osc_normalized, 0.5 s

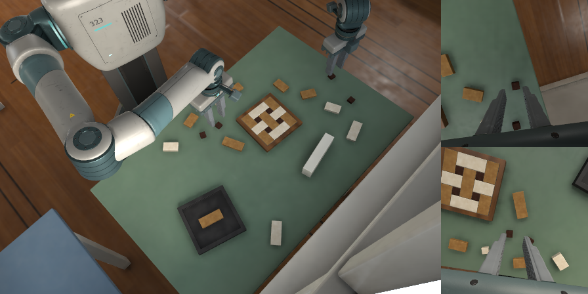R 419 112 91, 0 0 -100, 23 -97 0, 35. L 470 542 60, 0 0 -100, -3 100 0, 35. Base. Camera 951 -110 1096, -40 16 -90, 54 84 -8

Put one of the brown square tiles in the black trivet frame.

[-0.064, 0.033, -0.235, -0.001, -0.004, 0.035, 0.46, 0.003, 0.002, -0.073, 0.000, 0.000, 0.000, 0.45, 0.000, 0.000, 0.000]
